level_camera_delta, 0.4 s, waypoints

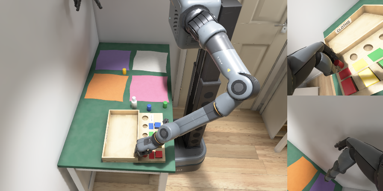R -288 524 1154, 0 100 0, -100 0 -10, 96, tips 17 -13 122, 29 106 123, 6 107 125, -18 107 121. L 7 992 567, 2 100 0, 100 -2 0, 18, tips 16 -27 124, 25 -64 126, 6 -60 124, -13 -41 60. Base. Camera 1051, 0 72 69, 100 0 0

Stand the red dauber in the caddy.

R500500500 L500505500500500500485t501494499i500506499m500501500r500499499 B500500500
